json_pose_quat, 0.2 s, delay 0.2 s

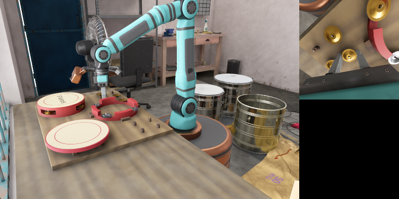R 596 -5 34, 0 0 -100, 36 93 0, 42. Camera 931 1053 424, -47 -81 -35, -87 50 0
{"arm": {"position": [0.596, -0.005, 0.034], "rotation": [0.001, -0.182, -0.983, 0.000], "gripper": 0.042}}

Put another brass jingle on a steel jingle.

{"arm": {"position": [0.600, 0.009, 0.081], "gripper": 0.040}}
